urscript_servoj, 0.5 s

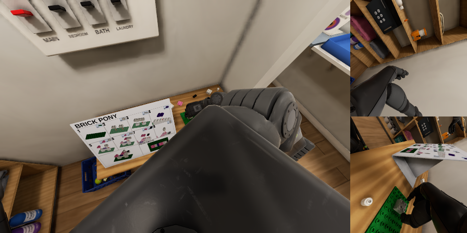R joints -42 31 24 116 75 -55 -93, 228 -365 789, 35 -15 -93, 39 92 0, 22, tips 15 21 125, 15 72 126, 6 44 74, -10 41 66, -21 39 59. L joints 11 37 -9 123 -16 -62 163, 533 356 1128, 97 -21 14, -25 -88 40, 96, tips 15 12 123, 21 -106 124, 4 -106 125, -13 -107 122, -28 -104 102. Torso joints 364. Base. Head -44 62. Camera 37 -45 1437, 34 -33 -88, -69 -72 0
servoj([-0.7413, 0.5496, 0.4243, 2.0328, 1.3078, -0.9655, -1.6188]) # right
rq_move(197) # right
set_thumb([0.015, 0.021, 0.125]) # right
set_index([0.015, 0.072, 0.126]) # right
set_middle([0.006, 0.044, 0.074]) # right
set_ring([-0.010, 0.041, 0.066]) # right
set_little([-0.021, 0.039, 0.059]) # right
servoj([0.1924, 0.6455, -0.1493, 2.1383, -0.2747, -1.0779, 2.8502]) # left
rq_move(0) # left
set_thumb([0.015, 0.012, 0.123]) # left
set_index([0.021, -0.106, 0.124]) # left
set_middle([0.004, -0.106, 0.125]) # left
set_ring([-0.013, -0.107, 0.122]) # left
set_little([-0.028, -0.104, 0.102]) # left
set_torso([0.364])
set_base([0.000, 0.000, 0.0000])
set_head([-0.7681, 1.0805])

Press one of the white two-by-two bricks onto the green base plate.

servoj([-0.7414, 0.5499, 0.4249, 2.0311, 1.3093, -0.9651, -1.6208]) # right
rq_move(234) # right
set_thumb([0.015, 0.031, 0.125]) # right
set_index([0.015, 0.061, 0.126]) # right
set_base([0.000, 0.000, 0.0001])
set_head([-0.7660, 1.0796])
